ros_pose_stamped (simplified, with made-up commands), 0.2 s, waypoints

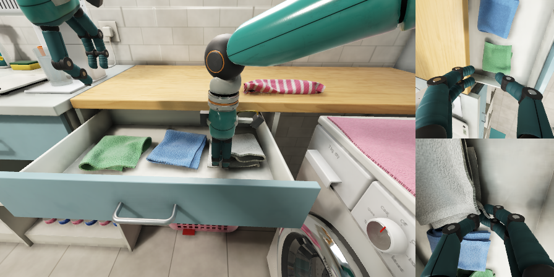R 534 -31 780, 4 0 -100, -100 5 -4, 0, tips 0 -7 146, 12 6 149, -12 -1 145. L 564 229 989, 36 -2 -93, -93 4 -36, 36, tips 0 27 146, 12 -26 146, -12 -26 146. Base. Head 0 33. Camera 197 0 1063, 84 0 -54, 0 -100 0
right_pose: {position: {x: 0.5335, y: -0.0308, z: 0.7798}, orientation: {x: -0.689, y: 0.724, z: -0.016, w: 0.015}}
right_gripper: {position: 0.0000}
right_thumb: {thumb_x: 0.0000, thumb_y: -0.0070, thumb_z: 0.1461}
right_index: {index_x: 0.0115, index_y: 0.0062, index_z: 0.1485}
right_middle: {middle_x: -0.0115, middle_y: -0.0008, middle_z: 0.1451}
left_pose: {position: {x: 0.5636, y: 0.2291, z: 0.9889}, orientation: {x: -0.680, y: 0.710, z: -0.135, w: 0.125}}
left_gripper: {position: 0.0361}
left_thumb: {thumb_x: 0.0000, thumb_y: 0.0275, thumb_z: 0.1457}
left_index: {index_x: 0.0115, index_y: -0.0257, index_z: 0.1462}
left_middle: {middle_x: -0.0115, middle_y: -0.0257, middle_z: 0.1463}
base: {forward: 0.0000, left: 0.0000, turn_left: 0.000}
head: {pan: 0.000, tilt: 0.576}

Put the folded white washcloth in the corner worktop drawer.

right_pose: {position: {x: 0.5311, y: -0.0278, z: 0.7789}, orientation: {x: -0.689, y: 0.723, z: -0.034, w: 0.034}}
right_gripper: {position: 0.0002}
right_thumb: {thumb_x: 0.0000, thumb_y: 0.0036, thumb_z: 0.1411}
right_index: {index_x: 0.0115, index_y: -0.0058, index_z: 0.1437}
right_middle: {middle_x: -0.0115, middle_y: -0.0042, middle_z: 0.1440}
left_pose: {position: {x: 0.5637, y: 0.2290, z: 0.9892}, orientation: {x: -0.680, y: 0.710, z: -0.135, w: 0.125}}
left_gripper: {position: 0.0366}
left_thumb: {thumb_x: 0.0000, thumb_y: 0.0277, thumb_z: 0.1457}
left_index: {index_x: 0.0115, index_y: -0.0260, index_z: 0.1463}
left_middle: {middle_x: -0.0115, middle_y: -0.0261, middle_z: 0.1463}
base: {forward: -0.0001, left: 0.0000, turn_left: 0.000}
